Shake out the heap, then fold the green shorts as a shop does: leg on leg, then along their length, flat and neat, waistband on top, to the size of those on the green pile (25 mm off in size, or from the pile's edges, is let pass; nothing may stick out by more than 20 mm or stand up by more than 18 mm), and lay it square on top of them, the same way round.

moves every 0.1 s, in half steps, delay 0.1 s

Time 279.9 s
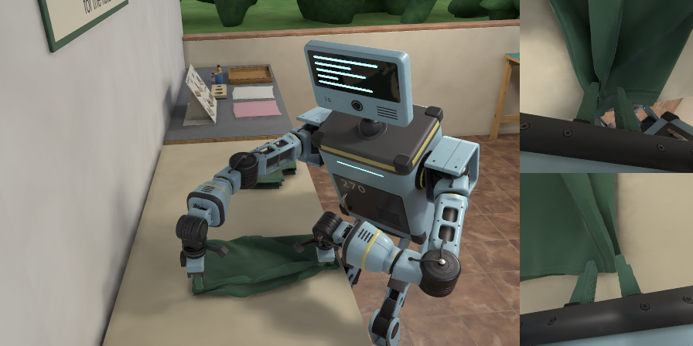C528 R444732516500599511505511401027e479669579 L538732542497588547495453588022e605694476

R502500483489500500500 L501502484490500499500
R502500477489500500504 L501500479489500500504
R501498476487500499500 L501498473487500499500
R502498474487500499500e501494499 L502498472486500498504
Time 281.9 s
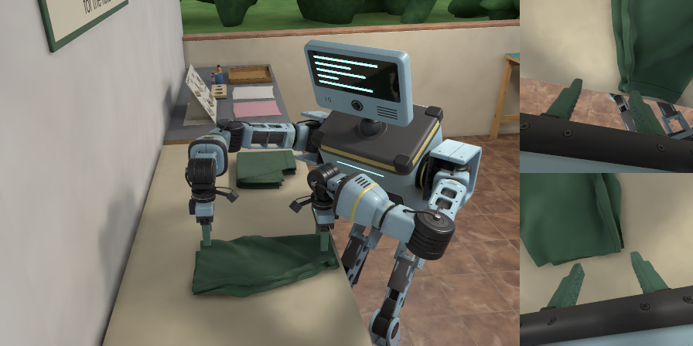C528 R453694526500600496506496400066e466647602 L536701524500600502494498600066e595663475

R509462531 L496474496
R502488510
hold
hold
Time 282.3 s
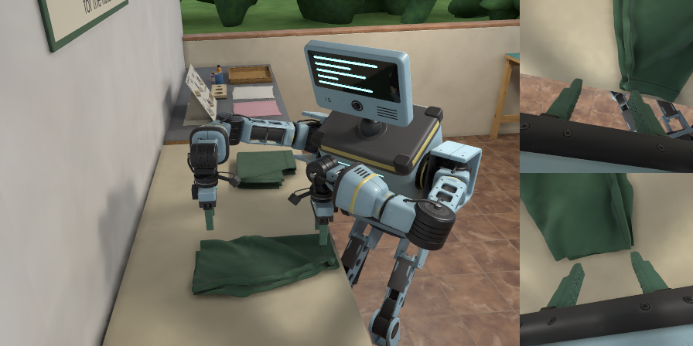C528 R455687531500600500506500400066e466643607 L536696524500600501494499600066e594656475

R512536490500498500494 L476528508499492499494
R525572479500496500487 L454554514499484499488
R526588475500494500500 L444564516500482500500
R526586475500494500494e501530479 L444562516500482503494
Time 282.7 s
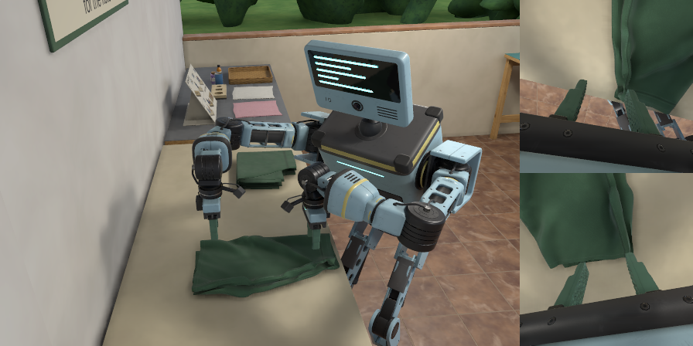C528 R458697528500600500508500400053e465647605 L529704525501600500486500599054e590659478

R529584475500494500500 L445560517500480503500
R528580477500494500494 L448560517500480500494
R528586477500494500500 L445564517500480500500
R523580478499494501500 L448560514499482501500e466524534
